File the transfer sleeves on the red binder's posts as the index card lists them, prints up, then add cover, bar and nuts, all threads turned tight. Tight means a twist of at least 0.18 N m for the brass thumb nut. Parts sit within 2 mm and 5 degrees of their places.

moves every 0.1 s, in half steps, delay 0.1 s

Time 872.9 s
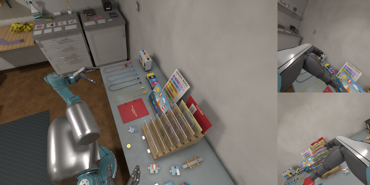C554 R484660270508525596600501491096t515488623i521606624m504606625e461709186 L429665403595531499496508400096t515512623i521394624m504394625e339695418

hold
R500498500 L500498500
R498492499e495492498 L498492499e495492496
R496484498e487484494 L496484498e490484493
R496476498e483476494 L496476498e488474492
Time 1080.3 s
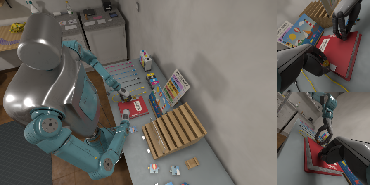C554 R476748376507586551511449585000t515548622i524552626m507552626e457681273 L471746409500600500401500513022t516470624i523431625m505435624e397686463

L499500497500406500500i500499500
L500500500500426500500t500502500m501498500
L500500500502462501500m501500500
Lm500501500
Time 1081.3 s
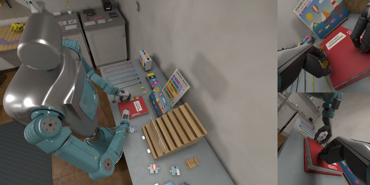C554 R476748376507586551511449585000t515548622i524552626m507552626e457681273 L471746408499600500410499457031t515476624i523430625m506431625e393695446

Lt500497500i500502500m500502500
L501502503498502499500t501489497i500505498m500505498
L499502502500504500500t502480493i499509497m499508496
L499500502500500500500t503473489i498514495m499513494
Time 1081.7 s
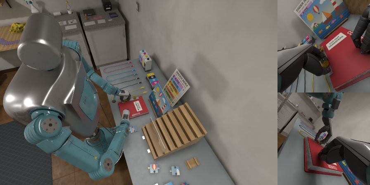C554 R476748376507586551511449585000t515548622i524552626m507552626e457681273 L471746409500600500409500458020t516469624i524434625m507435625e393695447

Lt502476490
Lt502478492i498515496m500511496
L502500501500502500500t502484495i498512497m500508498
L502500501500514500500
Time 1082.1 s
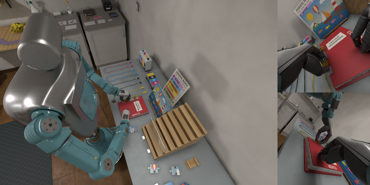C554 R476748376507586551511449585000t515548622i524552626m507552626e457681273 L471746409500600500409500458017t515467623i524434625m506437624e392695447

L500500500500528500500
L500500500500534500500t502482494m500507497
L501500498500536500500t501481493i498512496m500507497
L501500498500538500500t501478491i498514495m500509496
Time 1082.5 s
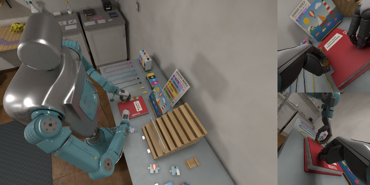C554 R476748376507586551511449585000t515548622i524552626m507552626e457681273 L471746409501600500403501476017t517468624i523434625m506438624e393691454

L501500498500538500500t500475490i498516495m500510496
L501500498499538502500t500474489i498517494m500510495
L502500496497538501500
L502500496498536499500t499475490m500509496
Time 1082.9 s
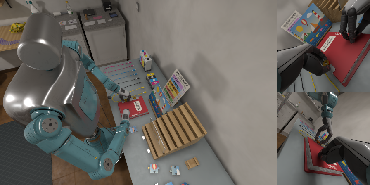C554 R476748376507586551511449585000t515548622i524552626m507552626e457681273 L471746409500600500400500502016t518467623i523434625m506439624e396685463

L502500496500532500500
L502500496500522500500
L500500496497512501500t498474489
L500500496497506501500
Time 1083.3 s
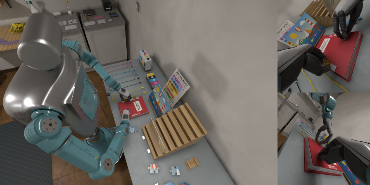C554 R476748376507586551511449585000t515548622i524552626m507552626e457681273 L471746409501600500402501521016t518468623i523434625m505439624e399682467

hold
L500500496500502500500
hold
Lt497475489
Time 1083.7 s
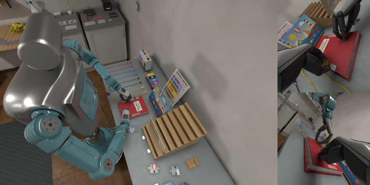C554 R476748376507586551511449585000t515548622i524552626m507552626e457681273 L471746409500600500403500523016t518467623i523434625m505439624e399682467

Lt498487496i499509498m500504499
L500500496500504500500t501500500i500501500m500501500
Lt500501500i500499500m500499500
L500500496500500500500t500501500i500498500m500499500
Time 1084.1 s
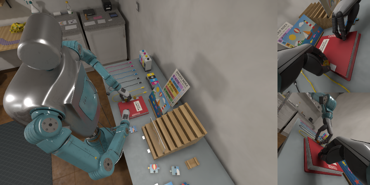C554 R476748376507586551511449585000t515548622i524552626m507552626e457681273 L471746409501600500403501524020t518469624i523432626m505438625e399681468

L500500496499478502500t499501500i500498500m500498500e492516483
L501500498497442501500t500502500i500498500m500498500
L501500498498416499500t499506500i500497500m501495500
L500500500500406500500t498507500i500499500m501494500e472566393
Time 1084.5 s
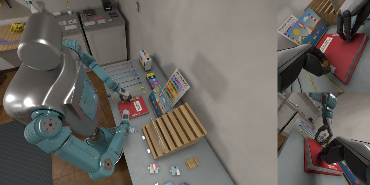C554 R476748376507586551511449585000t515548622i524552626m507552626e457681273 L471746408500600499400500490026t518472624i523430625m505434625e395689458

L501502503502424501500t498505500m501495500
L501502503502460501500t498502500i501501500m501498500
hold
L501500503
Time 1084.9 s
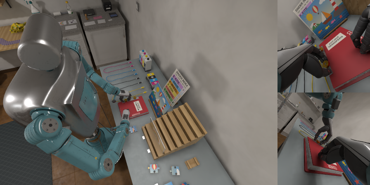C554 R476748376507586551511449585000t515548622i524552626m507552626e457681273 L471746409500600500409500458033t515477624i524430625m506429625e393695447

hold
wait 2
Lt500498500i500503500m500502500
L498500499t500492500i500509500m500508500
L498500499500502500500t500489500i500505500m500511500
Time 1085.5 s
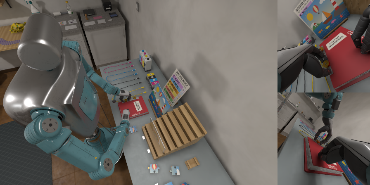C554 R476748376507586551511449585000t515548622i524552626m507552626e457681273 L471746409500600500409500458027t515475624i524433626m507432625e393695446

Li500501499m500505500
Lt500500501i499500499m500499500
L500502500500498500500t501492497i498509498m499506497
Lt502481493i498515497m499512495
L500502500500502500500t503472488i498519494m499516493
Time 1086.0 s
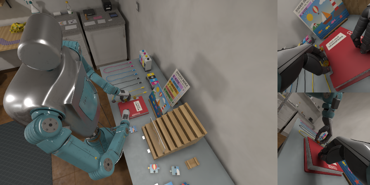C554 R476748376507586551511449585000t515548622i524552626m507552626e457681273 L471746409500600500409500458019t515469624i524435625m506436625e393695446

L500502500500516500500
L500500500500528500500t504472488i497518494m500514494
L500500500500534500500
L500500500500536500500t502473489
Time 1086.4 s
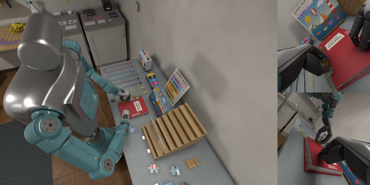C554 R476748376507586551511449585000t515548622i524552626m507552626e457681273 L471746409501600500405501470016t517468624i526436626m506438624e393692452

L501500498500538500500
L501500498499538502500
L501500498499538502500t499474489i496517494m499512495e521470547
L501500498500538500500t497475490m499511495
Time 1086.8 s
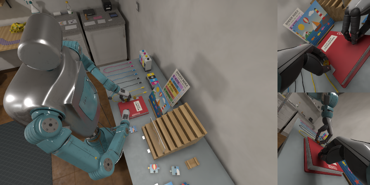C554 R476748376507586551511449585000t515548622i524552626m507552626e457681273 L471746409500600500400500496016t519468624i526436626m506439624e396687461

L501500498498536499500t497476490m500510496
L501500498498532499500i497517494
L501500498499522502500t496476490
L501500498499512502500i497516495
